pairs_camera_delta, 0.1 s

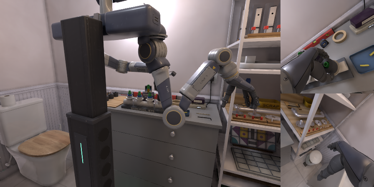R 427 51 632, 0 97 24, 100 0 2, 96, tips 15 -12 123, 21 106 124, 4 106 125, -13 107 122, -28 104 102. L 154 14 1055, 1 97 24, -24 23 -94, 58, tips 15 -10 124, 24 -83 125, 7 -83 125, -10 -40 66, -22 -39 59. Base. Camera 388, -1 -97 -24

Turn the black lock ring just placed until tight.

R: position x=-1 y=-1 z=+0 rotation rx=-0.1 ry=+0.0 rz=-0.1 | L: position x=-1 y=+1 z=+0 rotation rx=+0.2 ry=-4.2 rz=-0.5 grip=+1 thumb thumb_x=+0 thumb_y=+0 thumb_z=+0 index index_x=+0 index_y=+0 index_z=+0 middle middle_x=+0 middle_y=+0 middle_z=+0 ring ring_x=+0 ring_y=+0 ring_z=+0 little little_x=+0 little_y=+0 little_z=+0 | base forward=+0 left=+0 turn_left=+0.0
